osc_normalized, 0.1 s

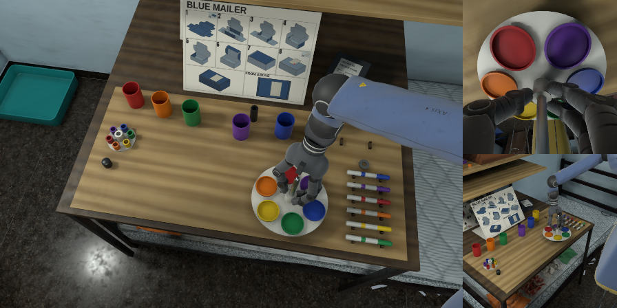R 611 -363 863, -29 19 -94, -57 -82 1, 18, tips 0 -21 176, 15 18 177, -15 21 178. Base. Camera 268 -207 1797, 44 1 -90, 0 -100 -1

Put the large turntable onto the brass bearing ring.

[0.000, 0.000, -0.005, 0.000, 0.000, 0.000, 0.96, 0.000, -0.043, 0.017, 0.000, 0.019, 0.006, 0.000, 0.041, 0.015, 0.000, 0.000, 0.000]
